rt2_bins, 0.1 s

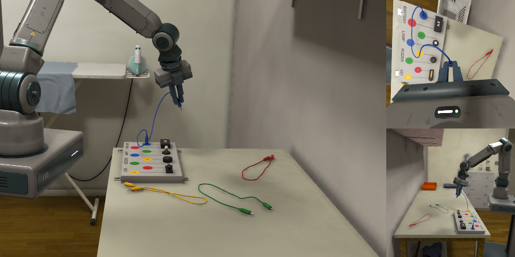R 436 369 235, 13 35 -93, 81 50 30, 10. Camera 747 -1271 605, -15 95 -27, 99 17 4

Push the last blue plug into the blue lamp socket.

0 111 128 118 136 137 123 254
